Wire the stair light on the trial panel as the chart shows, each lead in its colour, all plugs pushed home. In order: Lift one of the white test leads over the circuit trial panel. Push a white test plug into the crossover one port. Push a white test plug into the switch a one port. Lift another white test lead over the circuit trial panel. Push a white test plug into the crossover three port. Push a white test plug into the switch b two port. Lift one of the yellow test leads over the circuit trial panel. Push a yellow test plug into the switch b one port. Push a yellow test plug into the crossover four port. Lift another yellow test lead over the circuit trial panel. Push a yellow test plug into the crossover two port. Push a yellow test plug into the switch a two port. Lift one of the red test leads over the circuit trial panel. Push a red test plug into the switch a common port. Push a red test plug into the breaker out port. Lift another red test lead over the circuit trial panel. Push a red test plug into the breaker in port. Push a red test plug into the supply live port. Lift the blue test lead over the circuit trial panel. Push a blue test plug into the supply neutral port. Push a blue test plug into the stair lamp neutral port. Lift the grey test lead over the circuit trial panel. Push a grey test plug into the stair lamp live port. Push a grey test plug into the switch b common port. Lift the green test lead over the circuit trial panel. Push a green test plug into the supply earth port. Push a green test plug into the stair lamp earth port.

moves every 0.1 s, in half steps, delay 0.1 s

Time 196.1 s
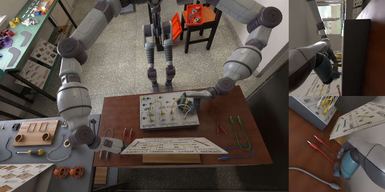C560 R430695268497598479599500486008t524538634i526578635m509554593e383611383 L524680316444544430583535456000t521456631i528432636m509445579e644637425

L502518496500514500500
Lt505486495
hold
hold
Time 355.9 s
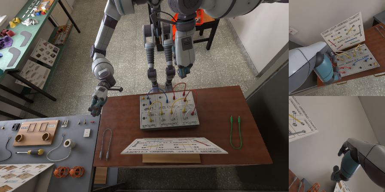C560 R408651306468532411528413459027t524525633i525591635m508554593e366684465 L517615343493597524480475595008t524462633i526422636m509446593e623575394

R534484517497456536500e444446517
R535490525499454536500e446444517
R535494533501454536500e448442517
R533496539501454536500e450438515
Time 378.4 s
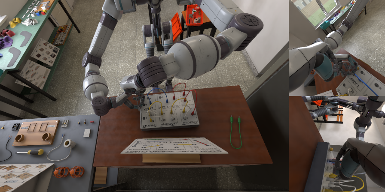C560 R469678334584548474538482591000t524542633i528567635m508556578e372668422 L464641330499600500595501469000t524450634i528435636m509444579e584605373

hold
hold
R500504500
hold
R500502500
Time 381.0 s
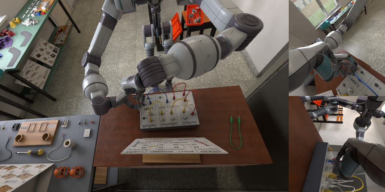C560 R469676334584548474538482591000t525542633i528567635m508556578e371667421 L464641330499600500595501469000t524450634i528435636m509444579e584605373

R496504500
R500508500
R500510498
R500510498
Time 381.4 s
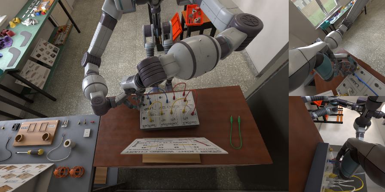C560 R468677334584548474538482591000t525542633i528567635m508556578e371667422 L464641330499600500595501469000t524450634i528435636m509444579e584605373

hold
hold
R500504500
R500496500 L500492500
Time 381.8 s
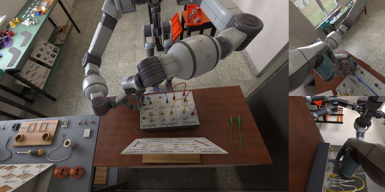C560 R468678334584548474538482591000t524542633i528567635m508556578e372668422 L464641330499600500595501469000t524450634i528435636m509444579e584605373

R500480500 L498474504
R502460502494500502500 L496454508
R504448508486500508500 L496438512e498462498
R508446514480500512500 L496430514
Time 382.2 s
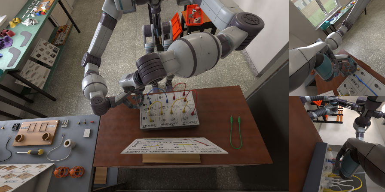C560 R468674334583548474538483591000t525542633i528567635m508556578e371667421 L464636331499600500595501469000t524450634i528435636m509444579e584603372

R508444516476502515500e470466501 L496426512
R508452514476502513500e472470501 L496440510
R506464510480500510500i502487494 L496452506
R504482508490500506500 L498474504
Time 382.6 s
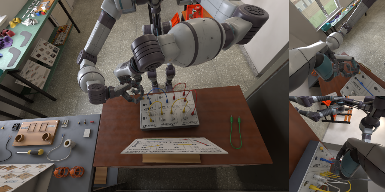C560 R469663337578551464540502592000t525542633i528567635m508556578e365660422 L463622334499600499595501469000t524450634i528435636m509444579e583595372

R502490502496500502500 L500488502
Rt503517490i497486491
R500500500
Rt504514492i497489493
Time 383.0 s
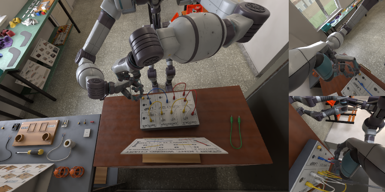C560 R470661337577551462540508591000t524543633i533566636m508556578e364659422 L463618334499600500595501469000t524450634i528435636m509444579e583594372

Rt504512494i501492496
hold
Rt502510496i501493497
Rt500503499i500497499
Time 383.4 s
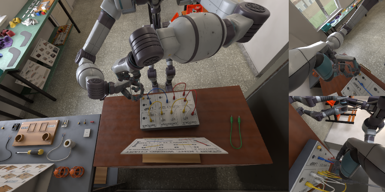C560 R470661338577551462540508591000t526543633i527567636m508556578e364659422 L463618334499600500595501469000t524450634i528435636m509444579e583594372

Rt499500500i500499499
Rt500499500i500500499
Rt500499500i500500499
Rt500499499i500501499
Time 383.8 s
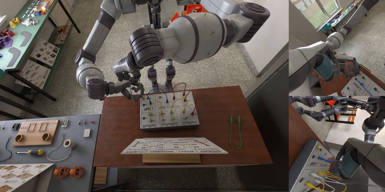C560 R470661338577551462540508591001t525541633i527569636m508556578e364659422 L463618334499600500595501469000t524450634i528435636m509444579e583594372

Rt500497499i500502499
Rt500493500i499509499m500499504
Rt500490502i499513499m500498509
Rt499490502i498513500m500498509
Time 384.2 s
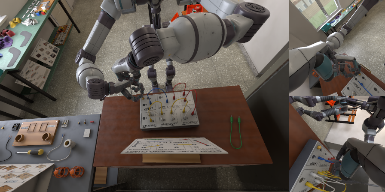C560 R470661338577551462540508591006t525538632i527572635m508556579e364659422 L463618334499600500595501469000t524450634i528435636m509444579e583594372

Rt499490501i498511500m500500508
Rt499491503i499510500m500500506
Rt499494502
Rt500498499m500500502
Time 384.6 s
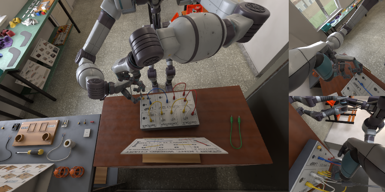C560 R470661338577551462540508591026t524525635i525588635m508554590e364659422 L463618334499600500595501469000t524450634i528435636m509444579e583594372

Rt500501497
Rt500502498
R500498500
hold
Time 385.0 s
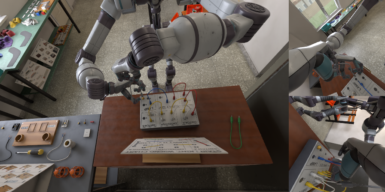C560 R470661338577551462540508591029t524524634i525592635m508554592e364659422 L463618334499600500595501469000t524450634i528435636m509444579e583594372

R498498500
R486500508
R468502511
R450500505
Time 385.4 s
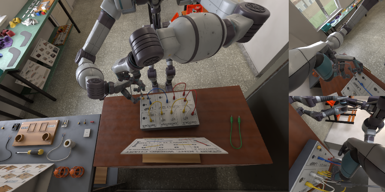C560 R469660338577551462540508591028t524525634i525592635m508554592e364659422 L463618334499600500595501469000t524450634i528435636m509444579e583594372

R440498491502500500500 L498498500
R436496479e484480504
R441496471502498500500e490480496
R453496475502498500500e494484494
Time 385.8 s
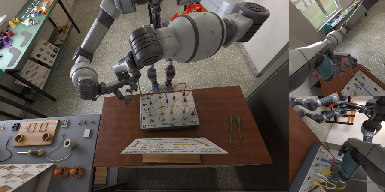C560 R457660337577551462540507591028t524525634i525592635m508554592e359656426 L463618334499600500595501469000t524450634i528435636m509444579e582594372

R466498481
R484500492
hold
R500500500
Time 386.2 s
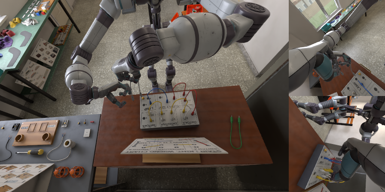C560 R450660333578552464539506592028t524525634i525592635m508554592e359654425 L463618334499600500595501469000t524450634i528435636m509444579e582594372

hold
hold
hold
R516500508t500502499i500497500
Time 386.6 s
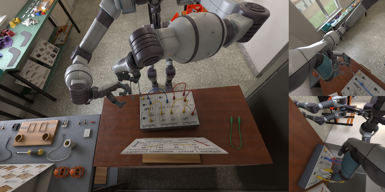C560 R450660333577552464539506592028t524525634i525592635m508554592e359654425 L463618334499600500595501469000t524450634i528435636m509444579e582594372

R534500517t500503499i500495500
R549502523498502500500t500505500
R557502525i500495500
R564502521498500498500t500503500i500495500e512514496
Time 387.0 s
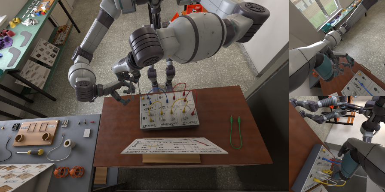C560 R457660336577552462540507591022t524528633i525587635m508554592e359656425 L463618334499600500595501469000t524450634i528435636m509444579e582594372

R564500513498500498500t500502500i500495500
R552500501498500500500t500502500i500495500
R536500495t500503500i500495500
R518498492t500503500i500495500
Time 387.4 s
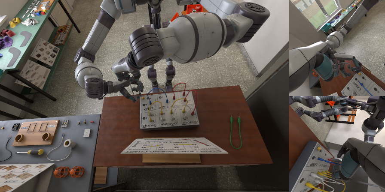C560 R469660338577551462540508591015t524532633i526581635m508554592e363659423 L463618334499600500595501469000t524450634i528435636m509444579e582594372

Rt500504500i501495500
Rt500504500i501495500
Rt500504500i501495500
Rt500503500i500495500
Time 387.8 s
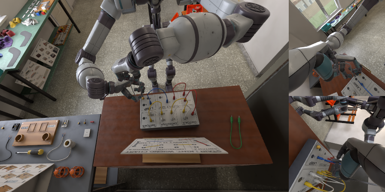C560 R470660338577551462540508591008t524536633i527574635m508554592e364659422 L463618334499600500595501469000t524450634i528435636m509444579e582594372

Rt500503500i500495500
Rt500504500i500495500
Rt500505500i501495500
Rt500503499i500498499
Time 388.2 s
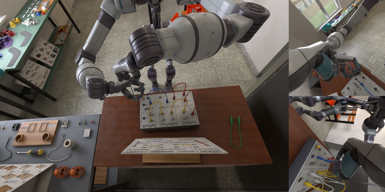C560 R470660338577551462540508591001t524540634i527569636m508554592e364659422 L463618334499600500595501469000t524450634i528435636m509444579e582594372

Rt501510496i502491495m500500497
Rt502516492i503485491m500499496
Rt502517492i503484491m500500496
Rm500500496
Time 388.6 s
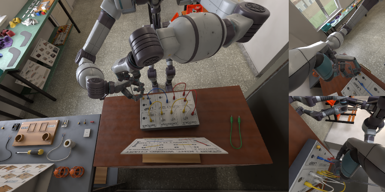C560 R470660338577551462540508591000t524542633i528567635m509554589e364659422 L463618334499600500595501469000t524450634i528435636m509444579e582594372

Rm500500496
Ri502485491m500500496
Rm500500496
hold
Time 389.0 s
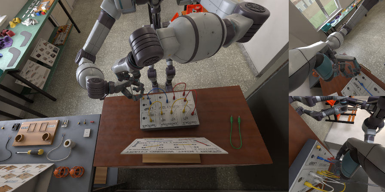C560 R470660338577551462540508591000t523542633i528567635m509554584e364659422 L463618334499600500595501469000t524450634i528435636m509444579e582594372

Rm500500496
hold
R500502500 L500504500
R498512496508500496500m500502499 L500518498
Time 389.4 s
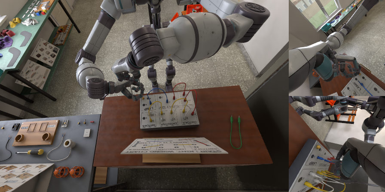C560 R470660338577551462540508591000t523542633i528567635m509554580e364659422 L463618334499600500595501469000t524450634i528435636m509444579e582594372

R496522492516500492500 L502536494
R494536486524500487500 L502554490e504522500
R494544484526498485500 L502566488
R494552486522498488500 L502572488
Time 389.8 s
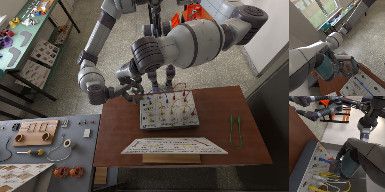C560 R470665336581550468540493591000t523542633i528567635m509556579e367662421 L463626333499600500595501469000t524450634i528435636m509444579e583597372

R496552490512500494500e514514500 L502568488
R500544496506500498500 L500554492
R500530500 L500538496
R500514502 L500520500
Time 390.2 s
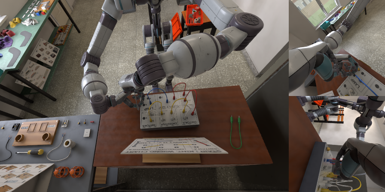C560 R469675334583549474539484591000t523542633i528567635m509556579e370666421 L463639330499600500595501469000t524450634i528435636m509444579e583604372

hold
L500500500
hold
hold
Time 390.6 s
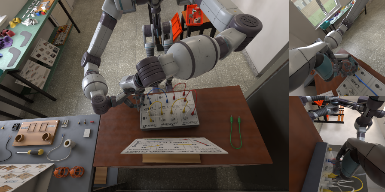C560 R469676335583549473539484591000t523542633i528567635m509556579e371666422 L463641330499600500595501469000t524450634i528435636m509444579e583606372

R500500500
R500502500
R500506500
R500508500
R500508500
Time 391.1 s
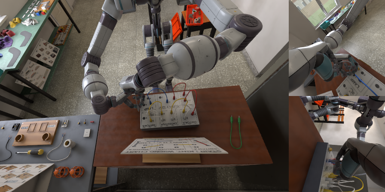C560 R469677335583549473539484591000t523542633i528567635m509556579e371667422 L463641330499600500595501469000t524450634i528435636m509444579e583606372

R500508500
R502510500
R502508500
R500504500
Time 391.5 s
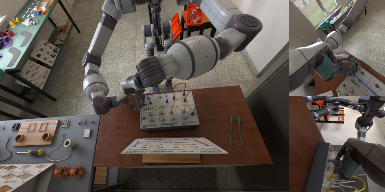C560 R469679335583549473539484591000t523542633i528567635m509556579e371667422 L463641330499600500595501469000t524450634i528435636m509444579e583606372

hold
hold
hold
hold
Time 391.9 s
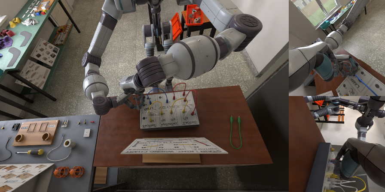C560 R469679335583549473539484591000t523542633i528567635m509556579e371667422 L463641330499600500595501469000t524450634i528435636m509444579e583606372

R500504500
R500506500
R500508500
hold
R500506500
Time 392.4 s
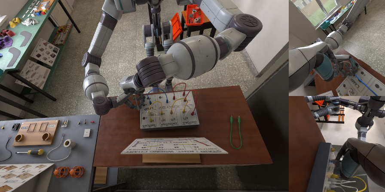C560 R469679335583549473539484591000t522542633i528567635m509556579e371668422 L463641330499600500595501469000t524450634i528435636m509444579e583606372

L500500498
hold
hold
R500508498
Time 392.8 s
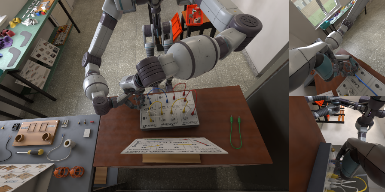C560 R469680335583549473539484591000t522543633i528567635m509556579e371668422 L463641330499600500595501469000t524450634i528435636m509444579e583606372

R500512498502502500500
R500516498504506498500
R500518498504512498500
R500520498504522498500
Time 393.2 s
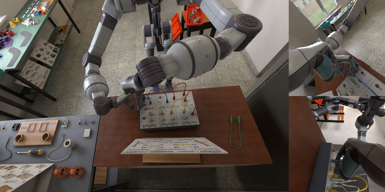C560 R469681334582549472541482589000t522543633i528567635m509556579e371668423 L463641330499600500595501469000t524450634i528435636m509444579e583606372

R502520500504526498500
R500520498502512498500e492506520
R498516496502490498500e508498486
R498516496502478498500
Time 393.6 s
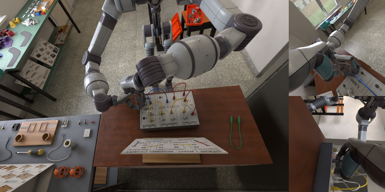C560 R469682334579549464550480584000t521543633i528567635m509556579e369670429 L463641331499600500595501469000t524450634i528435636m509444579e583606372

R500518496500478500500
R500518496500486500500
hold
hold
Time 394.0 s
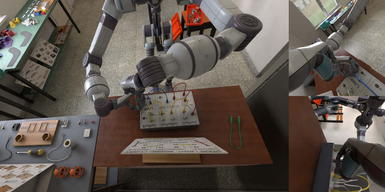C560 R469683334583549474540480590000t520544632i528568635m509556579e372669423 L463641331499600500595501469000t524450634i528435636m509444579e583606372

hold
R500508500t504512495i502488493
R500502500500500500500t502504499i501495498
R500500500t500499500i501500500
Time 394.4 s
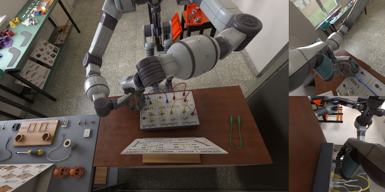C560 R469683334583549474540480590000t520543632i527568635m509556579e372669422 L463641330499600500595501469000t524450634i528435636m509444579e583606372

R496498502i500501500
R476490507
R454478513t500499499i500500499
R434456513496498502500t500497499i499503499m500500501e458468519 L504500496
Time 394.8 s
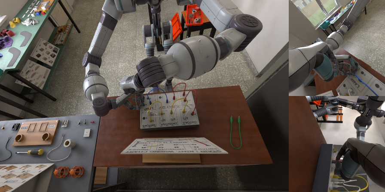C560 R466681335583549474540480590000t520542632i527569636m509556579e371669423 L463641330499600500595501469000t524450634i528435636m509444579e583606372

R428442502490496504500t502493501i499509500m500499506e458456509 L506498492
R447438475480492508500t503490503i499512500m500498509e478454480 L510498488
R471448449474488513500t503490502i499512500m500499509 L512500488
R487454434470486515500t502490501i498511500m500500507 L514502486
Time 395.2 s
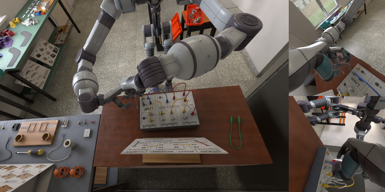C560 R453670333582550472537491592013t522533634i526580635m509554586e364661425 L465640329499600499595501469000t524450634i528435636m509444579e583605372

R492454428468488517500t500490502i498510500 L512500486
R494456432468488517500t501494501m500500503
R491456436468488515500t501498499 L500498500
R493466448474490513500t501501498
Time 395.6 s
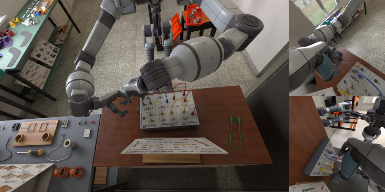C560 R451660319580552468527516595029t524523635i525591635m509554592e369653412 L467640327499600500595501469000t524450634i528435636m509444579e584606373

R495478462482494510500
R498488480490498506500
R500496492e496490496
hold
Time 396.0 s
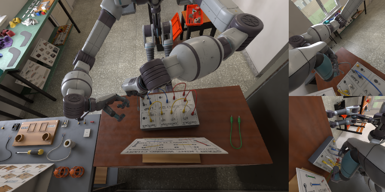C560 R450656312578552466522528593028t524524633i525591635m509554593e372648405 L467640327499600500595501469000t524450634i528435636m509444579e584606373

hold
hold
hold
R508514508504496500500t500501500i500498500
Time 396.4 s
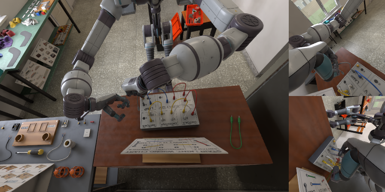C560 R450656312578552466522528593028t524524633i525591635m509554593e371648405 L466640327499600500595501469000t524450634i528435636m509444579e584606373

R518528518510490500500t500504500i501495500
R527542529516484500500t500504500
R533548533518482500500t500505500i501495500
R541550533518482500500i501495500
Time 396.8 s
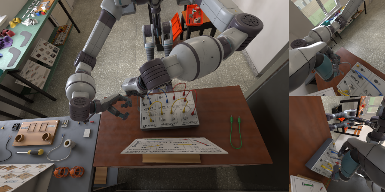C560 R454662317580554476515521597022t524528633i525587635m509554593e374650404 L466640327499600500595501469000t524450634i528435636m509444579e584606373

R547544529516484500500t500503500i500495500
R546528517510490500500t500502500i500495500
R538512505t499503500i500495500
R520502498t500503500i501495500
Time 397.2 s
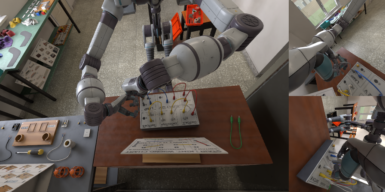C560 R463670322582556488506512599015t524532634i526580635m509554593e380654402 L467640327499600500595501469000t524450634i528435636m509444579e584606373

Rt500504500i501495500
Rt500504499i500495500
Ri500495500
Rt500503500i501495500
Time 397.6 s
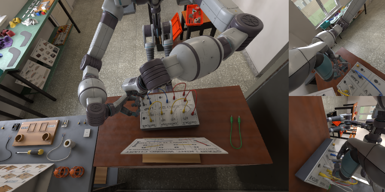C560 R465670322582556488506512599007t524537633i527574635m509554593e382655401 L466640327499600500595501469000t524450634i528435636m509444579e584606373

Rt500503500i501495500
Rt500504500i501495500
Rt500505500i500495500
Rt500503499i500497499
